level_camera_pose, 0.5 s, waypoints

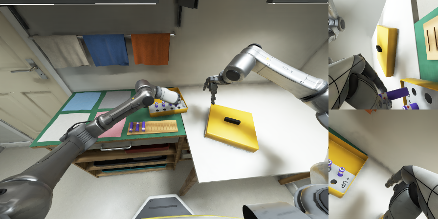R 247 386 493, 0 100 0, -6 0 100, 74, tips 9 -10 133, 17 112 134, 7 47 80, -11 44 71. L 74 439 515, 41 60 69, -87 3 49, 5, tips 16 -36 134, 17 -64 135, 7 -48 68, -11 -46 60. Base. Head -4 45. Camera 563, 0 71 70, 100 0 0
R562596373500600500494500600074t500500500i500500500m500500500r500500500 L519610379541560569413503549005t500500500i500500500m500500500r500500500 B500500500 E500500

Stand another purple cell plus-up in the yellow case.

L525617382544553573414500552000t501491497i501509498
